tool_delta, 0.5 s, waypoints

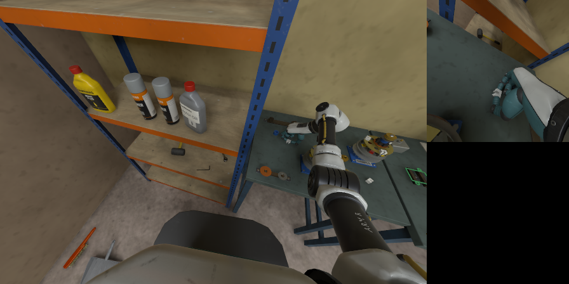R 391 600 462, 0 100 0, -82 0 57, 7, tips 18 30 106, 18 61 107, 6 43 74, -10 40 65, -21 39 59. Base. Head 9 51. Camera 604, -1 79 61, 100 1 0

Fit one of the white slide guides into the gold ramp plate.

R508507483500501509493t500507498i501493497m500500495r500500494l501501496 B500499500
